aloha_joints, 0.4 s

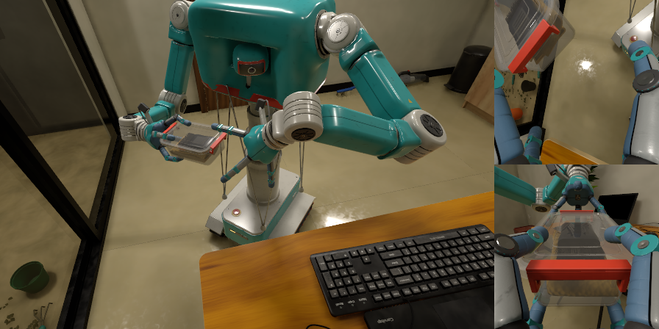R joints 24 9 -15 94 105 -69 66, 424 2 133, -5 99 11, 67 12 -74, 78, tips 0 -46 123, 46 0 123, 0 45 123, -45 0 123. L joints 39 56 -22 115 -82 81 -124, 416 187 144, 0 -66 -75, -100 -5 5, 126, tips 0 72 123, 98 0 107, 0 -73 123, -96 0 109. Torso joints 345. Camera 804 476 565, -60 -43 -67, -54 84 -4
[0.683, 0.972, -0.388, 2.006, -1.429, 1.411, -2.161, 1.00, 0.000, 0.072, 0.123, 0.098, 0.000, 0.107, 0.000, -0.073, 0.123, -0.096, 0.000, 0.109, 0.415, 0.163, -0.256, 1.639, 1.827, -1.202, 1.151, 0.62, 0.000, -0.046, 0.123, 0.046, 0.000, 0.123, 0.000, 0.045, 0.123, -0.045, 0.000, 0.123, 0.345]

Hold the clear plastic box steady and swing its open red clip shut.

[0.926, 0.799, -0.529, 2.002, -1.548, 1.447, -1.900, 1.00, 0.000, 0.072, 0.123, 0.097, 0.000, 0.108, 0.000, -0.074, 0.123, -0.096, 0.000, 0.109, 0.417, 0.164, -0.256, 1.644, 1.827, -1.200, 1.157, 0.50, 0.000, -0.022, 0.118, 0.005, 0.005, 0.109, -0.003, 0.002, 0.108, -0.003, 0.004, 0.107, 0.344]
